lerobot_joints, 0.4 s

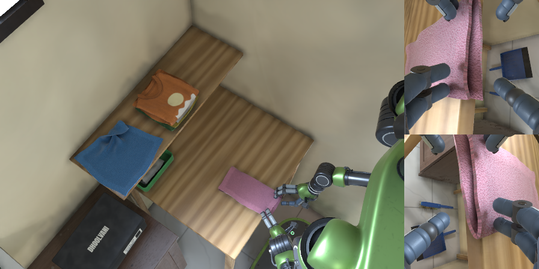R joints -16 -38 103 26 -57 -20, 270 -77 805, 65 53 -55, 65 0 76, 45, tips 0 -32 146, 12 30 147, -12 30 147. L joints -44 -34 102 18 -48 12, 268 17 806, 65 -53 -54, -64 0 -77, 45, tips 0 32 146, 12 -30 147, -12 -30 146. Torso joints 735. Base. Camera 183 499 2493, 28 -34 -90, -81 -58 -4
{"right_j1.pos": -15.8, "right_j2.pos": -37.9, "right_j3.pos": 103.4, "right_j4.pos": 25.9, "right_j5.pos": -56.7, "right_j6.pos": -19.9, "right_grip.pos": 36, "right_thumb_x.pos": 0.0, "right_thumb_y.pos": -31.8, "right_thumb_z.pos": 145.7, "right_index_x.pos": 11.5, "right_index_y.pos": 30.1, "right_index_z.pos": 146.6, "right_middle_x.pos": -11.5, "right_middle_y.pos": 30.3, "right_middle_z.pos": 146.9, "left_j1.pos": -44.4, "left_j2.pos": -34.2, "left_j3.pos": 101.9, "left_j4.pos": 17.9, "left_j5.pos": -48.1, "left_j6.pos": 11.8, "left_grip.pos": 36, "left_thumb_x.pos": 0.0, "left_thumb_y.pos": 32.3, "left_thumb_z.pos": 145.7, "left_index_x.pos": 11.5, "left_index_y.pos": -30.3, "left_index_z.pos": 146.6, "left_middle_x.pos": -11.5, "left_middle_y.pos": -30.2, "left_middle_z.pos": 146.4, "t1.pos": 735.0, "forward.pos": 0.0, "left.pos": 0.0, "turn_left.pos": 0.0}

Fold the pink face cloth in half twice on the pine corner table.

{"right_j1.pos": -12.9, "right_j2.pos": -35.3, "right_j3.pos": 103.4, "right_j4.pos": 25.5, "right_j5.pos": -60.3, "right_j6.pos": -21.4, "right_grip.pos": 36, "right_thumb_x.pos": 0.0, "right_thumb_y.pos": -31.5, "right_thumb_z.pos": 145.6, "right_index_x.pos": 11.5, "right_index_y.pos": 30.3, "right_index_z.pos": 146.6, "right_middle_x.pos": -11.5, "right_middle_y.pos": 30.5, "right_middle_z.pos": 146.9, "left_j1.pos": -37.7, "left_j2.pos": -32.3, "left_j3.pos": 102.0, "left_j4.pos": 19.8, "left_j5.pos": -52.1, "left_j6.pos": 5.0, "left_grip.pos": 36, "left_thumb_x.pos": 0.0, "left_thumb_y.pos": 32.4, "left_thumb_z.pos": 145.7, "left_index_x.pos": 11.5, "left_index_y.pos": -30.0, "left_index_z.pos": 146.6, "left_middle_x.pos": -11.5, "left_middle_y.pos": -31.0, "left_middle_z.pos": 146.4, "t1.pos": 735.0, "forward.pos": 0.0, "left.pos": 0.0, "turn_left.pos": 0.0}
